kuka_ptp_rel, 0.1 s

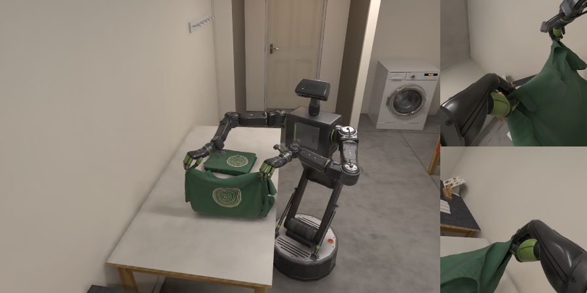R joints 98 44 -100 74 -155 43 -101, 749 -335 316, 61 -13 -78, 76 -18 62, 0, tips 18 50 121, 20 60 127, 4 50 123, -13 49 122, -27 51 109. L joints 82 28 -82 120 13 -80 80, 536 -4 296, 60 -14 -79, -77 19 -61, 0, tips 17 -47 121, 23 -59 127, 5 -55 125, -13 -49 122, -28 -51 109. Torso joints 432. Base. Camera 1585 726 1201, -62 -61 -49, -67 74 -6

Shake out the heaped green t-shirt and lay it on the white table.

R: PTP_REL {A1 0.12, A2 1.39, A3 0.04, A4 1.78, A5 -0.26, A6 0.40, A7 0.10}
L: PTP_REL {A1 -0.13, A2 -0.81, A3 0.01, A4 0.76, A5 -0.25, A6 -1.52, A7 0.27}
SET_base({forward 6.5, left 4.3, turn_left -0.01})
